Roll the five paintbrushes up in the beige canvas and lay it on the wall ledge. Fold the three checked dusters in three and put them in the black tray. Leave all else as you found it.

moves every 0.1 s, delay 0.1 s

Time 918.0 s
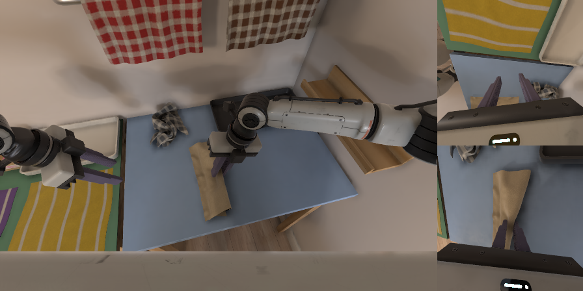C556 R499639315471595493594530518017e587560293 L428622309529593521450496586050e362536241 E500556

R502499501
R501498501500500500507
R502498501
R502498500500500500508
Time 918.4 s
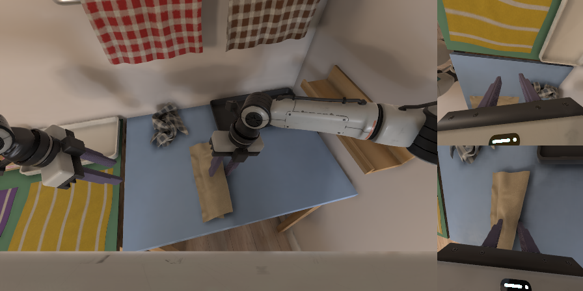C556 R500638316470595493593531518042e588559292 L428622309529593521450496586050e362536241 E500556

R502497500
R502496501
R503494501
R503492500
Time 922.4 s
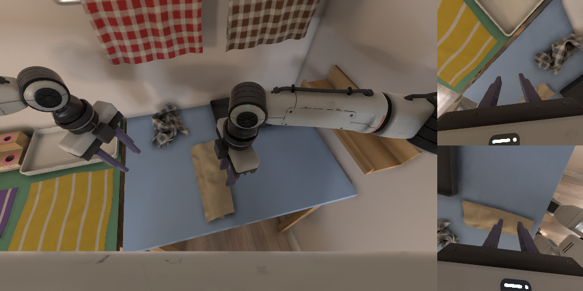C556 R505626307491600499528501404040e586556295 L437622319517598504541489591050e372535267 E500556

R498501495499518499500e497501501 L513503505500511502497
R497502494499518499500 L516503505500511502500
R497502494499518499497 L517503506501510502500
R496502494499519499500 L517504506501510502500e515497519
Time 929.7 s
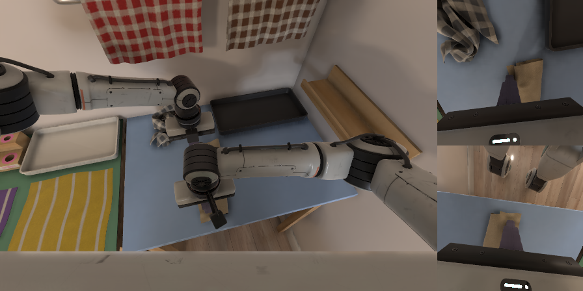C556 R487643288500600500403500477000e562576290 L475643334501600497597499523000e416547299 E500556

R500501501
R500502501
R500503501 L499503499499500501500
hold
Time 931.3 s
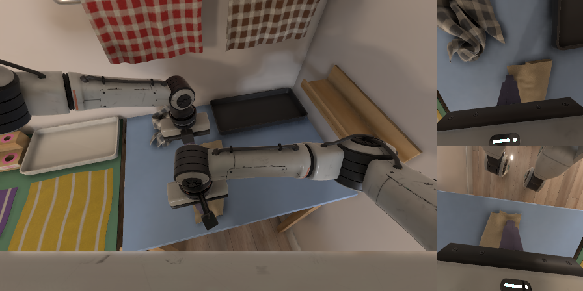C556 R483643288500600500403500477000e558576290 L471643333501600496597500523000e413546298 E500556

R494502498 L493503498
R495502498 L493502498
R495502498 L493503498
R494502498 L493503498
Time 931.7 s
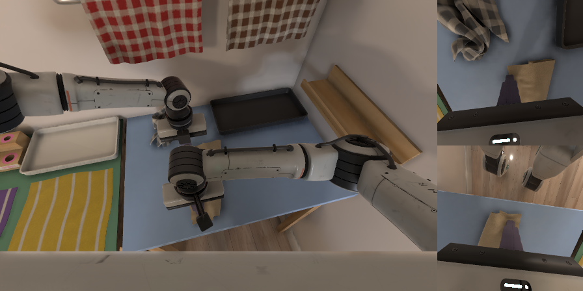C556 R481643287500600500403500477000e556576290 L469643332501600496597500523000e411546298 E500556

R494502498 L493502498
R494502498 L493503498
R495502498 L493503498
hold
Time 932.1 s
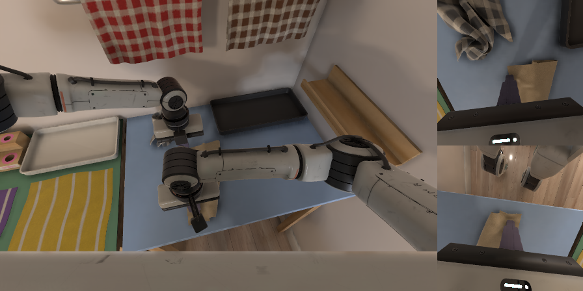C556 R478643287500600500403500477000e553576290 L467643332501600496597500523000e409546297 E500556

hold
hold
hold
R499501500 L498501499
R499499500500500500510 L498499499500500500510
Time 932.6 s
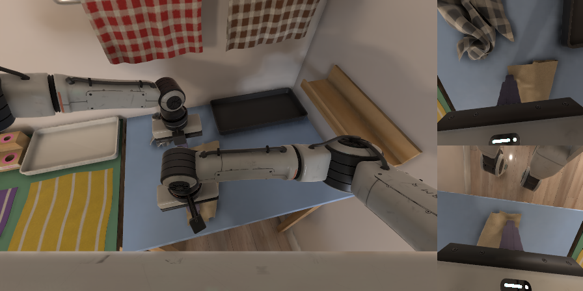C556 R478643287500600500403500477000e553577290 L466643332501600496597500523000e408546297 E500556

R500496499 L499496500
R500492499500500501520 L501492500500500500520
R501490500 L501489500
R501490500500500500527 L501489500500500500507
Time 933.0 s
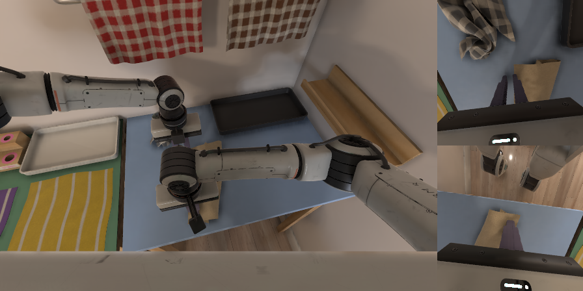C556 R482641287500600500402500479000e558577290 L471642333500600496598500521020e412545299 E500556

R501492500 L501492501
R501494500500500500534 L501495500500500500507
R502496501 L502496500
hold
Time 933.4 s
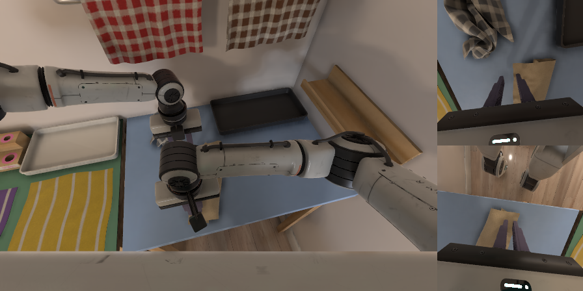C556 R483638287499600500402499479024e558575291 L472638333501600496598500521034e412544299 E500556

R501499500 L501499501
L501499501
hold
hold
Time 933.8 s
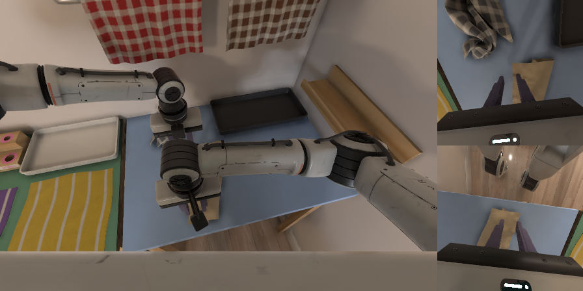C556 R483637288499600500402499479034e559575291 L472637333501600496598500521034e412543299 E500556

hold
R500499500 L498499499
R500498501 L496497499
R500497501 L493494498
R501496502 L490492497
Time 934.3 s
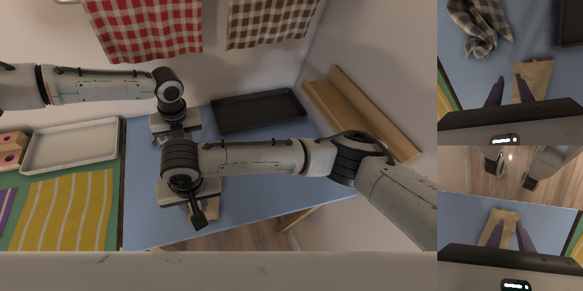C556 R483637288499600500402499479034e559575291 L472636333501600496598500521034e411543299 E500556

R501494502 L488490496
R501494502 L486489496
R501494503 L483489495
R501495504 L480489494e483488492
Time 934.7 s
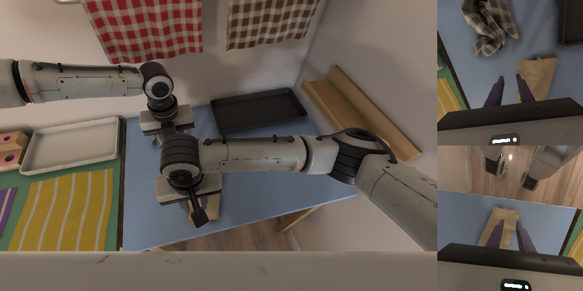C556 R484634288499600500402499479034e559574292 L466632331501600497598500521034e405540297 E500556

R500496506 L476491492e478489488
R500497508500501500500 L472492490501500501500
R500498509 L467494488502500501500
R501499509500501500500 L465495488
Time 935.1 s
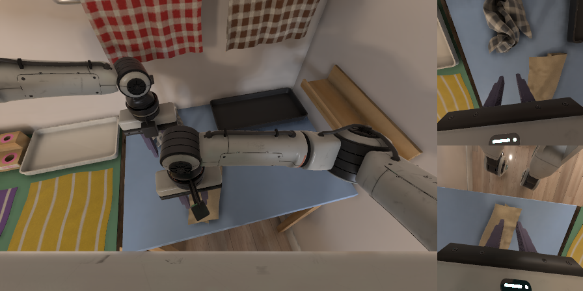C556 R484633291499600500402499479034e559573292 L457628329501600497598500521034e395536291 E500556

R501500509 L465495488501500500500
R500500510500501499500 L465494487501501501500
R500499510 L464494487502500501500
R500499509500501500500 L464495488e475495471
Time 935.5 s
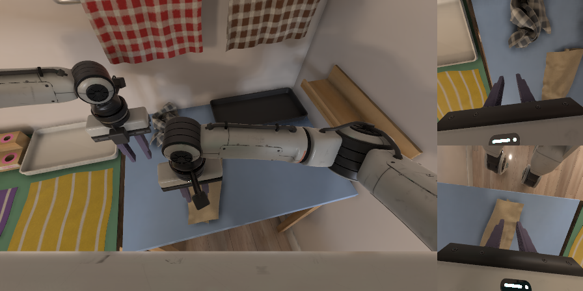C556 R484632295500600500402500481034e559572293 L440625323500600500598500521034e382534280 E500556

R501499510500502500500 L464495488501500501500e479494470
R501499511 L466495488501501501500
R500500511501501500500 L469495489501500501500
R499500512501501500500 L473496491501500501500
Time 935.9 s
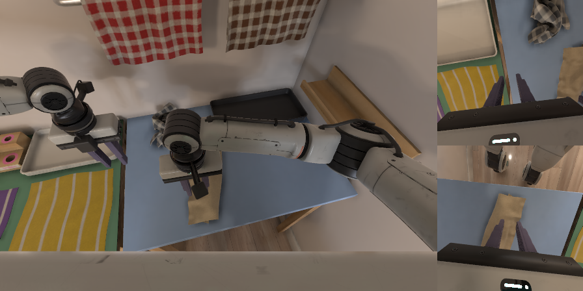C557 R485634297500600499402500481034e559572292 L424625313499600503598500522034e373535262 E500556

R498501516500502500500 L481497493501500500500
R497503518500502500500 L488498496
R496504520500502500500
R495504522500502500500 L499500500
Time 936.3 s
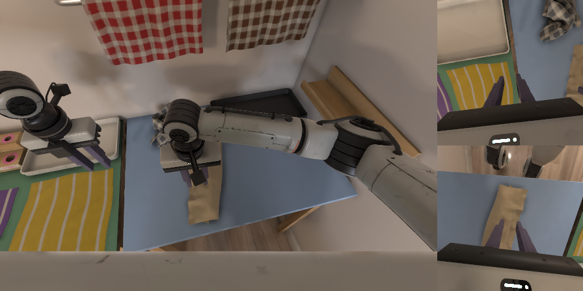C556 R484628310500600500401500484034e558565299 L415617316499600505597500522034e368529259 E500556

R495504522500502500500
R495504522501502500500
R495504520501502501500
R496505517501502501500
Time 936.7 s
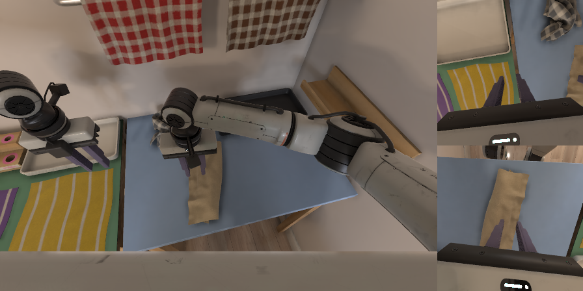C557 R482636313501600499401501487034e554570293 L415623310499600505597500522034e368535253 E500556

R497506511
R498507507500501500500
R500508503
R500508500
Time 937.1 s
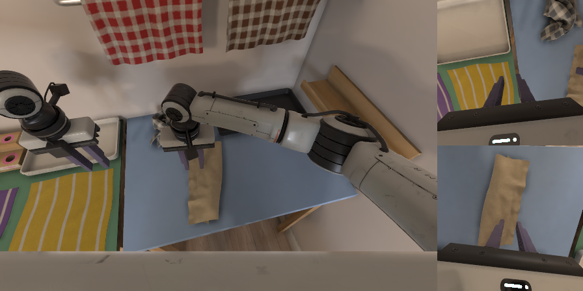C557 R480639319500600500401500489034e551569293 L415623310499600504597500522034e368535253 E500556

R500508500
R500508500
R500508500
R500507500
